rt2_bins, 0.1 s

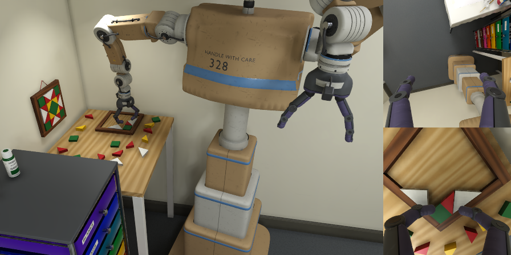R -78 -579 36, 0 0 -100, -84 54 0, 41, tips 0 -29 130, 0 28 131. L 409 257 480, 0 0 -100, 0 -100 0, 126, tips 0 75 146, 0 -74 147. Base. Camera 1058 190 840, -80 -29 -53, -36 93 3

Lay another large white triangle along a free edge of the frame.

0 137 137 132 129 127 125 172 128 128 128 128 128 128 128 128 128 128 128 128 0 128 128 128 128 128 128 128 128 128
